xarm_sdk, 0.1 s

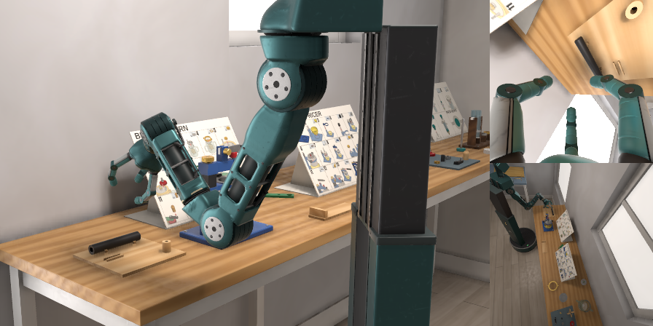R 441 -361 173, 48 -38 -79, 35 91 -23, 68, tips 0 -43 152, 37 21 152, -36 21 152. Base. Camera 215 1206 567, -4 -98 -21, -100 4 0
arm.set_servo_cartesian([440.6, -361.4, 173.2, -163.9, 34.9, 168.2])
arm.set_gripper_position(393)
arm.move_thumb(0.0, -42.7, 152.2)
arm.move_index(36.9, 21.3, 152.2)
arm.move_middle(-36.4, 21.0, 152.3)
base.move(0.0, 0.0, 0.0)

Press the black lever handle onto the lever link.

arm.set_servo_cartesian([459.6, -366.8, 142.3, -169.6, 23.7, 166.3])
arm.set_gripper_position(396)
arm.move_thumb(0.0, -42.8, 152.2)
arm.move_index(36.7, 21.7, 152.1)
arm.move_middle(-37.3, 21.4, 152.2)
